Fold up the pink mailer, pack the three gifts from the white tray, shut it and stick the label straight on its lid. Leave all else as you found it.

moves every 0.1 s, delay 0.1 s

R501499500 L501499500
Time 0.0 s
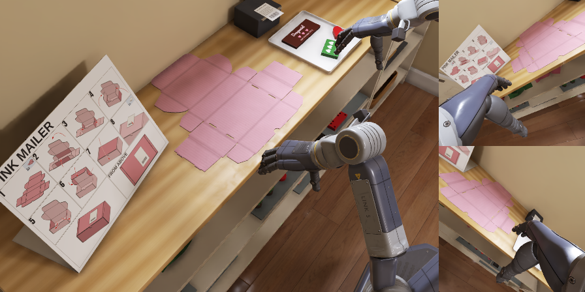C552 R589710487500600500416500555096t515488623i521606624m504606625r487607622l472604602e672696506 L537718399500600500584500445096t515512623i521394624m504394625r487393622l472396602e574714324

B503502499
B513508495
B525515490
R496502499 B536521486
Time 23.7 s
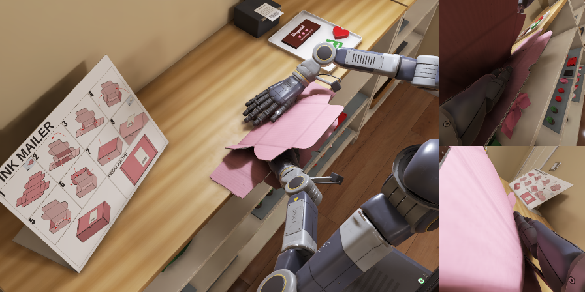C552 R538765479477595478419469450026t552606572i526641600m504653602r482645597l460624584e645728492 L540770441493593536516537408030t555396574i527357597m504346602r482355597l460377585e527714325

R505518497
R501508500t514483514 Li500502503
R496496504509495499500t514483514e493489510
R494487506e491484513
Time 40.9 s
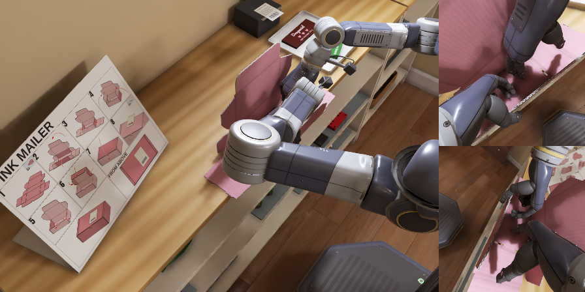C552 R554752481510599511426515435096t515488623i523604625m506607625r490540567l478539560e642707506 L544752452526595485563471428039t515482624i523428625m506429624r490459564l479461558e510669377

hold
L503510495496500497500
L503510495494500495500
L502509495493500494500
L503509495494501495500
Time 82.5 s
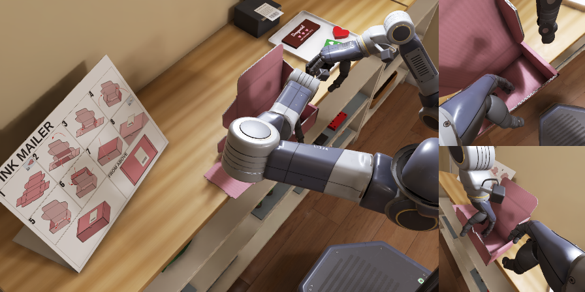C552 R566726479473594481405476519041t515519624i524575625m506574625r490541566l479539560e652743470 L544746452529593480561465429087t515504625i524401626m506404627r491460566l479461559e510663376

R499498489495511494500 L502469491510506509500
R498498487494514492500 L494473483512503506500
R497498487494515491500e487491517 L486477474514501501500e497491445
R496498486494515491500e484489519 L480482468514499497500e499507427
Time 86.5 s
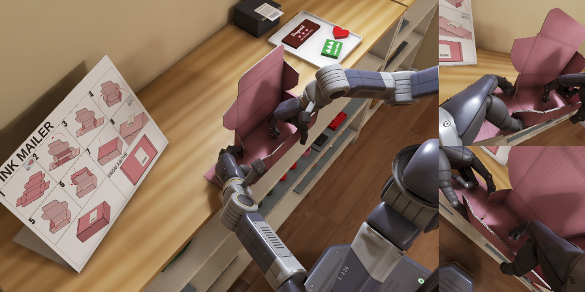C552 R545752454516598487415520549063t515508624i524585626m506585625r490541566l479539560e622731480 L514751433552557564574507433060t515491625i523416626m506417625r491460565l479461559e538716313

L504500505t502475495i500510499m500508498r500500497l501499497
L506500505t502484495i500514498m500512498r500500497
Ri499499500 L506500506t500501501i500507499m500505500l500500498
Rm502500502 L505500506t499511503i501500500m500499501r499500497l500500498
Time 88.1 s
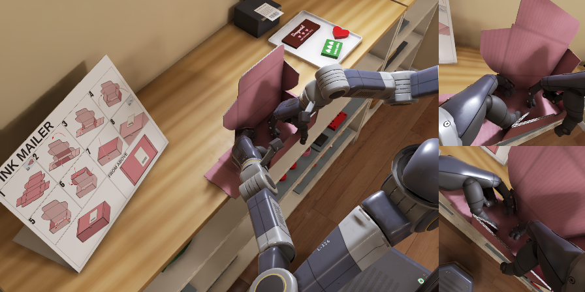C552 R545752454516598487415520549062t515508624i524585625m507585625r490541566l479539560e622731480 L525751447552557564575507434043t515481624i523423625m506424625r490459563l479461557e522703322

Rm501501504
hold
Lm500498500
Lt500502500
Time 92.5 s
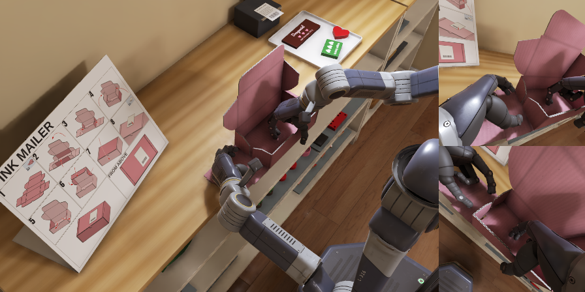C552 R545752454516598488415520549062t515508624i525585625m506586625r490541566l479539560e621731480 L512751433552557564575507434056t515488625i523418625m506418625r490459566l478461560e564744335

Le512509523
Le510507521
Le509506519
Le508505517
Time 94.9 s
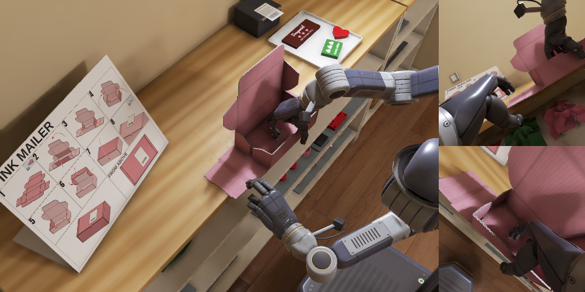C552 R545752454516598488415520549062t515508624i524585625m507586625r490541566l479539560e622731480 L522756405452558566539581456056t515488625i523418625m506418625r490459566l478461560e620731389

L501536499501497505500e492505500
Rm500502504 L492527506500498503500
L485515513
Rm499502503 L482505517500500500500
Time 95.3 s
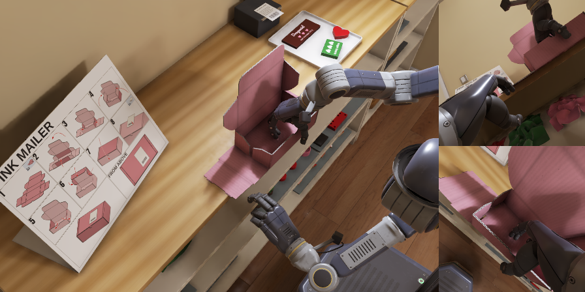C552 R545752454516598488415520549062t515508624i524585625m507585625r490541566l479539560e622731480 L520769406445553564534585460056t515488625i523418625m506418625r490459566l478461560e617734388

L483499516
L490498509
L497499503
Lm501500501
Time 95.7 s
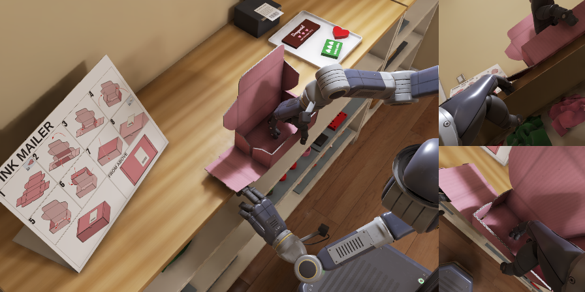C552 R545752454516598488415520549063t515508624i523585625m506586625r490541566l479539560e622731480 L515769411445553565534585460055t515488625i523418625m506418625r490459566l478461560e615736387

Rm500501504
L500498501
L499490500m500499500
L498482499500501500500
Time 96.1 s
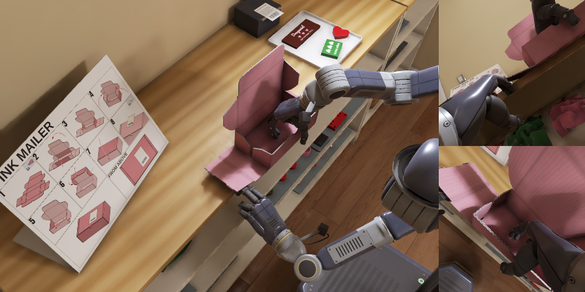C552 R545752454516598488415520549062t515508624i524585625m506586625r490541566l479539560e622731480 L514767411445553565534585460055t515488625i523418625m507419626r490459566l478461560e615735387

L497480501500503500500
L496480504499505500500
L494480507499508500500
L494481508500510500500t500495500i500505500m500505500
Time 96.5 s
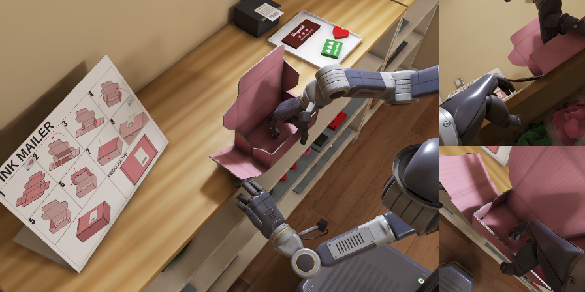C552 R545752454516598488415520549062t515508624i524585625m506586625r490541566l479539560e622731480 L513759413450553569531585457055t515488625i523418625m506418626r490459566l478461560e614737384

L497484507499511499500t500492500i500508500m500508500
L499486506498511499500t501489499i500504500m500505499r500500499l501500499
L500487505498512499500t502476495i499511499m499511497r500500497l501500497
L500487505498512499500t503465488i499517496m499518494
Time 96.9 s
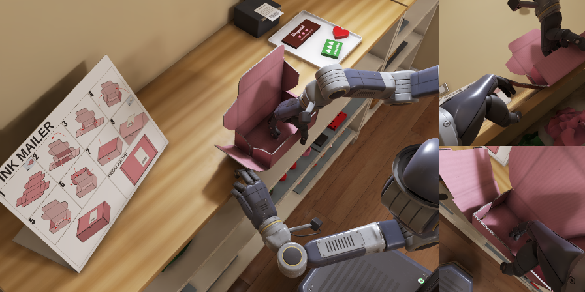C552 R545752454516598488415520549062t515508624i524585625m506585625r490541566l479539560e622731480 L512752416463555575524584451032t516474623i523428625m506427624r490459565l479460559e608743376

L500487507498514499500t503468488i499518495m499518494r500500497l500500497
L500488509498516499500t499515505i501494502m501495503r500500502l500500502
Rm501502504 L499488509498517499500i502486504l500500502
L499488509498517500500t498524507i502486503
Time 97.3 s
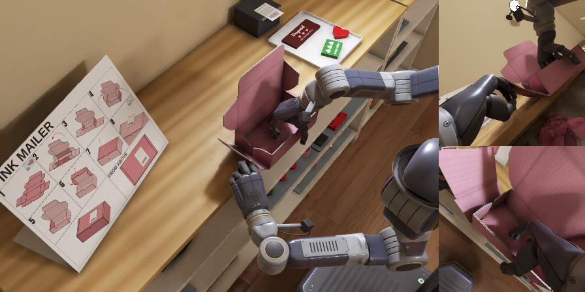C552 R545752454516598488415520549062t515508624i524585625m506585625r490541566l479539560e622731480 L513747420482558580513582444020t516468623i523432625m506433625r491460565l479461558e597748365

L500491508497516500500i501492501m500497501l500500501
L501493508497515500500i501495501
Ri500501500 L500493509497515500500
L499493509497515500500i500499500
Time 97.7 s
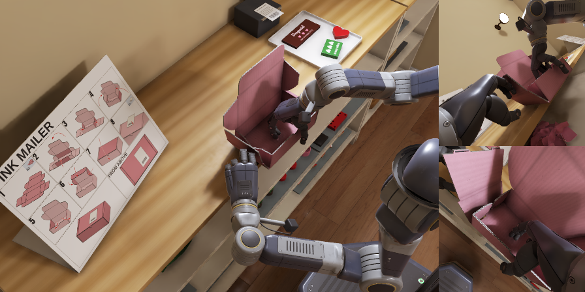C552 R545752454516598488415520549062t515508624i524585625m507585625r490541566l479539560e622731480 L513743423502561579498579439034t515477624i524426626m506430625r490459566l479461559e581750354

L499494509497514500500e462495478
L501494510498514501500i500501500
L502494509499515502500
L503494510501515503500i500501500
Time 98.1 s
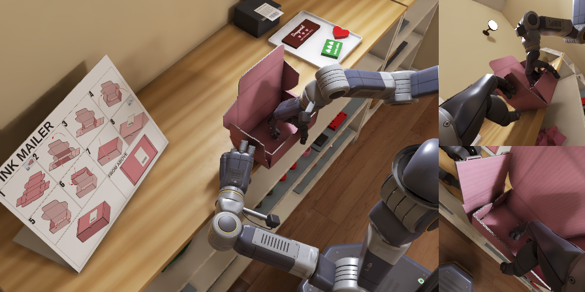C552 R545752454516598488415520549062t515508624i524585625m507585625r490541566l479539560e622731480 L514741427519564574483577438033t515477624i524428626m506430625r490459566l479461559e564747346

Rm500503503 L503495510502514504500
L504495510502514504500
L505495510501514504500i500499500
L505495512501514503500
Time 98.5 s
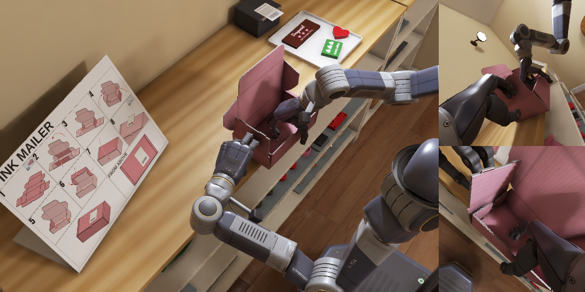C552 R545752454516598488415520549063t515508624i523586625m506586625r490541566l479539560e622731480 L516739431531564570466577445032t515477624i524430626m506430625r490459566l479461559e551742345

L507497514500513502500i500499500
L509498514499510501500
L511500514497507502500
Rm500503504 L511502513494505504500t500497500i501500501m500503500
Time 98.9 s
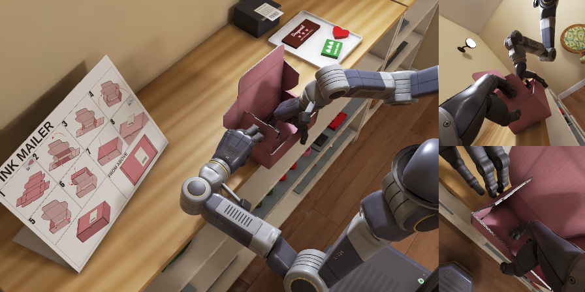C552 R545752454516598488415520549063t515508624i523585625m506586625r490541566l479539560e622731480 L519738436540566564455575451030t515477624i523434624m506430625r490459566l479461559e543738348

L509504510490502508500t501490498i500501500m500505498l500500499e491494498
L506504506486499511500t502478494i499508498m500511496r500500497l500500498
Ri501500501 L505504504485497512500t503470489i498513496m499515494l501500497
L504504504485497512500t501483494i499510497m499508497r500500497
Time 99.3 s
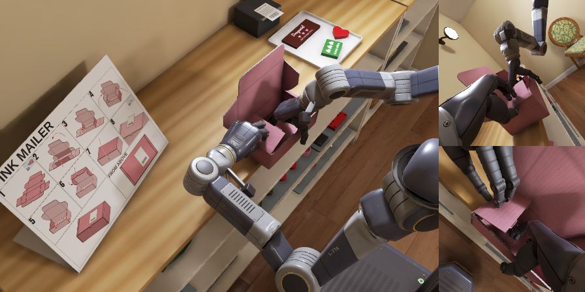C552 R545752454516598488415520549063t515508624i523586625m506586625r490541566l479539560e622731480 L521739438530581550446558439007t516461621i523438624m506441621r491459563l479461557e539735347

L505505504486498511500t501493498i500505499m500501501r499500497l501499498
Ri501500500 L506507505487499510500t500501501i501500501m501495503l500500498
L506509506487499509500t500507502i501497501m501493503r500500497l500500498
Rm501502503 L506511506487499509500t500509503r500499498l500499498
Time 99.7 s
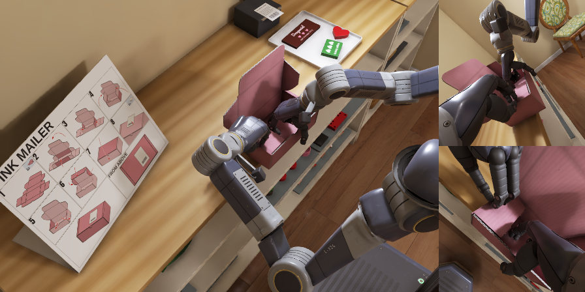C552 R545752454516598488415520549063t515508624i524585626m506586626r490541566l479539560e622731480 L521740438515593534440536428004t515458620i523440624m506440623r490460560l479460555e534731347

L506513506487499509500l500499499e490492502
L505516506487499509500i500498501l500499499e490492502
Ri500499499 L505520506487499509500m500500501
L505525506487499509500t501506504i500500501m500501500
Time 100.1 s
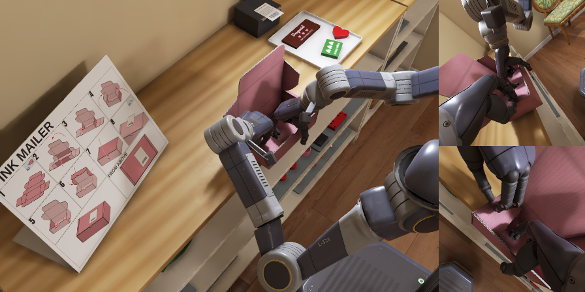C552 R545752453516598488415520549063t515508624i524585626m506587625r490541566l479539560e622731480 L522740439501598517438514423007t514459619i523438624m506437624r490459559l478459553e528726349

L505530506488499508500
L504534506489499506500r500500501l501501501
R498502503500500500500m502498503 L498502503500500500500t503506505
L497502503501501498500r500500502l500501502
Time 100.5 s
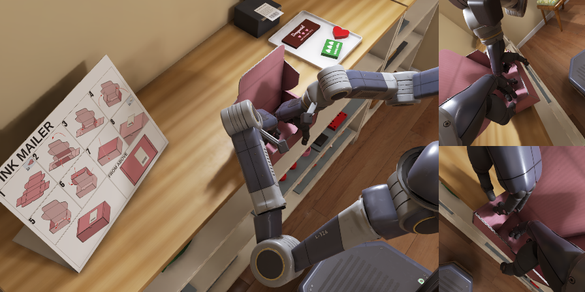C552 R546751453515598490415518550063t515508624i524585625m507587627r490541566l479539560e622731480 L523740439492599508438502421010t512462620i523438625m506438624r490459560l479460554e525723351

Ri500501501m501498501
Lt500501501m500501500
R502502500498500498500m499504500 Lt500500501i500502499r500500499l501500500
R502503500 Lt500499501i500503499m500502500l501500499
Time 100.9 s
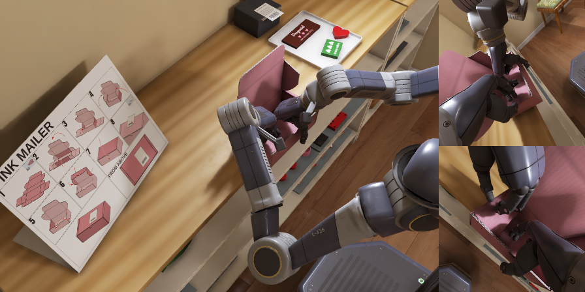C552 R545752454515598489415519549062t515508624i524586626m507584627r490541566l479539560e622731480 L522740440492599509438502421009t516461621i523437625m506439624r490459561l478460555e525723351

R503505499498500497500m499503499 L499502499t500502501i500502499m499500500
R505508497497500496500 L498495498t499508502i500498500m500496501r500500502l500500502
R507512496495500495500m499503500 L497493497504499497500t499514503i500493501m500491502r500502503l500500502
R510516494495500494500 L497496495510500493500t499513502i500491501m500492501r500502504
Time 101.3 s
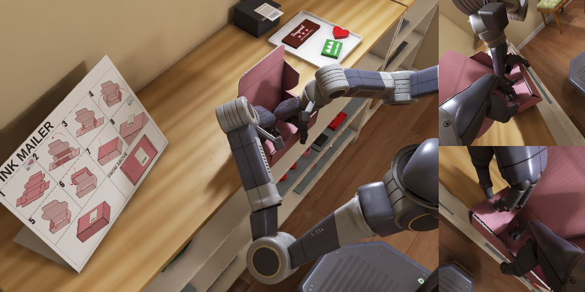C552 R545752454516598486415521549063t515508624i524586625m506586625r490541566l479539560e622731480 L521738439494599510439505421018t515468623i523436625m506435625r490460562l479460556e525723351

R510517494496499493500 L496500494513500490500i500492501r500501503l500500502
R509518494i500497500 L495502494514501489500m500498500e517515489
Ri500495500 L495503495513501489500i501496500r500499501l500500502
Ri500494501m500499502 L496502496513501489500i501498500r500499501
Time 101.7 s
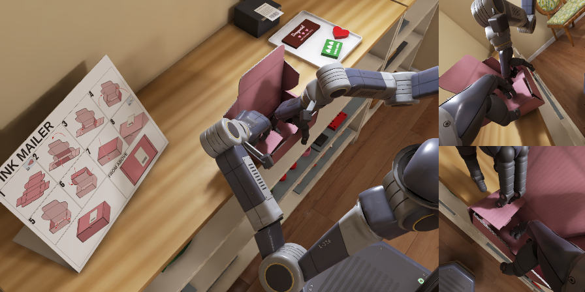C552 R546752454516598486415521549065t515508624i523589625m506588624r490541566l479539560e622732480 L519738437510595530440530425032t515476624i523428625m506430625r490460565l478460558e532729346

Ri500494501m500498503 L497502496513501490500
Ri501493501 L497502496513501490500l500501501
L497502496513501489500i500500501
Ri501492501m501498503 L497502496513501489500i500501501
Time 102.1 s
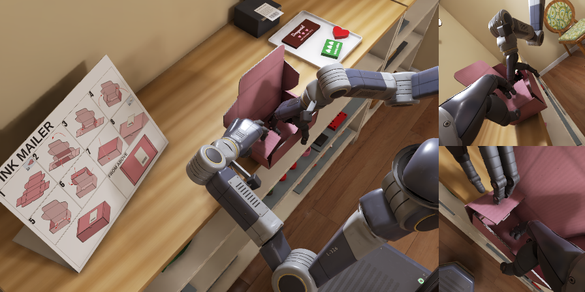C552 R545752454516598486415520549065t515508624i523588625m506587624r490541566l479539560e622732480 L518738436526584548446554435033t515477624i524427625m506430625r490460566l478461560e539735346

L497503496513501490500
Ri500492501m500498503 L498502497513501490500i500501500l501500500
Ri500492500 L499502498510500492500i500501499
Ri500491500 L500501500
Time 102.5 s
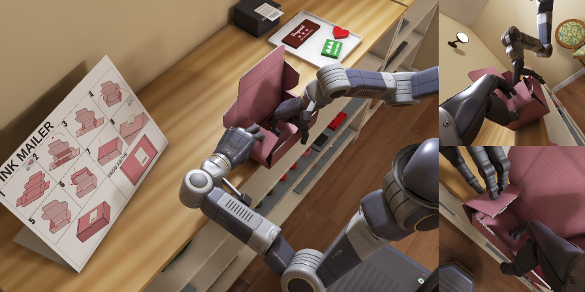C552 R545752454516598486415520549064t515508624i524587625m506586625r490541566l479539560e622732480 L518738435537569562455572447033t515477624i524429626m506430625r490460566l479461560e543738347

Li499501499
Rm500497503
Ri500503500
R509516495495500493500i500506500m501496504 L503500502500501500500t501500500
Ri500507500 L506499505502502499500i500501501
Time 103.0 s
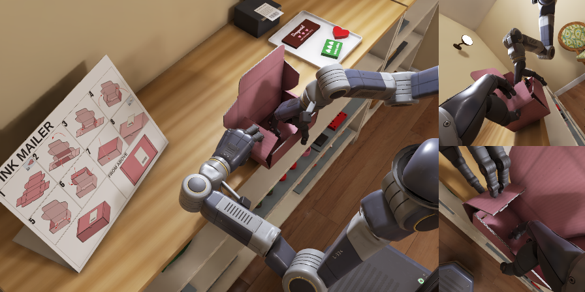C552 R546752454516598487415521549060t515508624i524579625m506587624r490541566l479539560e622732480 L518738435538568563456573448032t515477624i523430625m506430625r490460566l479461560e543738348

Ri500507500m501495505 L507500508501503500500
Ri500507500 L508501509498503502500i501500500m500501500e494496501
Ri500506500m500494505 L506502508494501505500t501492499i500504499m500503499
Ri500504500 L504502505489499509500r500500499l500500499
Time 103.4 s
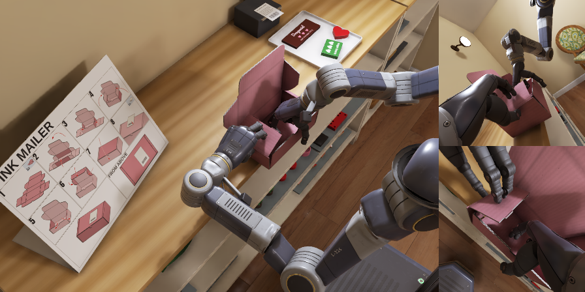C552 R546752454516598487415521549063t515508624i524585625m507587625r490541566l479539560e622732480 L521738438539569560452571449032t515477624i524430625m506430625r490460566l479461560e541737348

Rm500494504 L504503504486499511500m500503499r500500498l500500498
L504503504485498511500t500495499i500503500m500503500
Rm500494504 L504503503486498510500r500500498
L504504503487498510500t500497499i500504499m500502500l500499499
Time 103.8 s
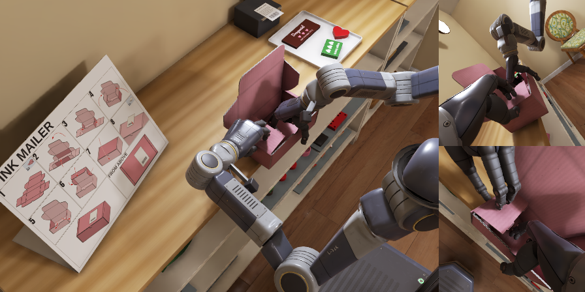C552 R545752454516598487415521549064t515508624i524587625m507587625r490541566l479539560e622732480 L522740439526586545444551435021t515470623i523433625m506434624r490460564l479461558e537734347

Ri500501500m500493504 L503505503487499510500t500497500i500504499m500502500
R509518494 L503505503488499509500e487489500
Ri500500499 L503506503488499509500
L503507503488499509500t500497499i500502500m500502500
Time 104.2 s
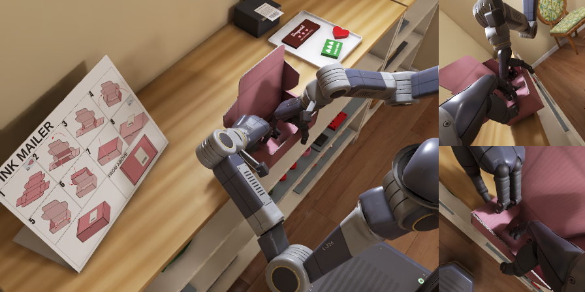C552 R545752454516598487415520549064t515508624i524587625m506586625r490541566l479539560e622732480 L522742439512595528440529426017t515468623i524436625m506436624r490460563l479460557e532729348

Ri500499500 L504509503488499509500r500499499l500500499
Ri500498500m500493503 L504512503488499509500
L503514503488499509500r500499498l500500499
Ri500499500 L503515502490499508500t501495499r499500498l500500498
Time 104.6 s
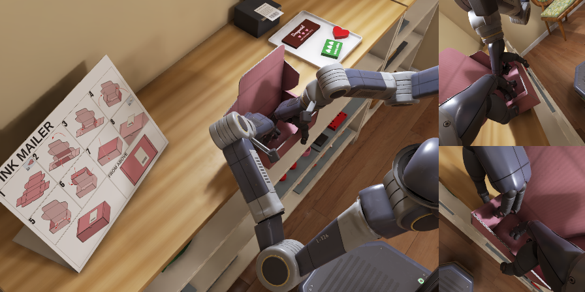C552 R545752454516598487415520549063t515508624i524586625m506586625r490541566l479539560e622732480 L522746440498599511438507422018t515469623i524436625m506436625r490459562l479460556e528726351

L502512502493499505500i499503499r499500497
L502506501t502496500i499502500l501499498
L500504499t502490498i499504499m500504499r500499499
L499503499502500498500t502488497
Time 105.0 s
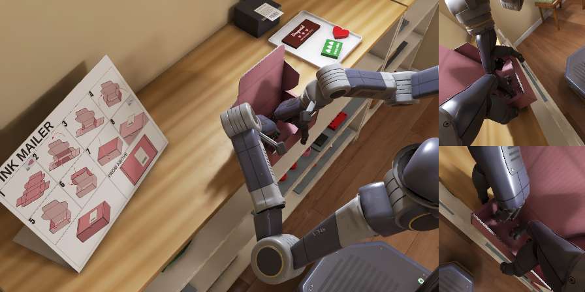C552 R545752454516598487415520549063t515508624i524585625m506586625r490541566l479539560e622732480 L523748440491600503439497421019t515470624i523437625m506436625r490459559l479459554e527725352

L498502498503500497500t502487497i500505499m500505499r500500501l500501501
L497501498503501497500t502486496i500506499m500506498
L497501498503501497500i499507498m500507497
L497501498503500498500t502486496i499509498m499508497
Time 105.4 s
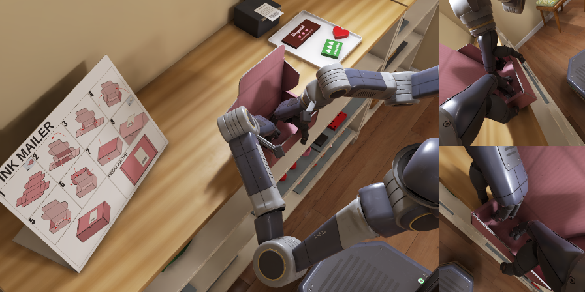C552 R545752454516598487415520549063t515508624i524585625m507586625r490541566l479539560e622732480 L522748440495600507438502421017t515468624i524436625m507435625r490459560l478460555e528726351

Rm499493503 L497500498t502486495i498509497m499509497
L498500499501500499500t502484495i498510497m499510497
Li498511497m499511496
Lt502483494i499512496r500500499l501499499
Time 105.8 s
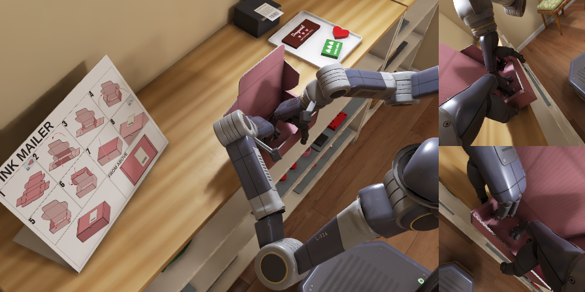C552 R545752454516598487415520549063t515508624i524585625m506586625r490541566l479539560e622732480 L522748439497600509438505422016t515466623i523436625m506436625r490459560l478460555e529727350

Lt502482493m500512495
hold
Rm500492503 Lt502481493i498512496r500499499
L499500499t501491497i499506498m499506498
L500498500501500499500t500501500i499500500m499500500r500500501
L501496501502500498500t500502500i500498500m499498500r500501501
L502495501i500499500
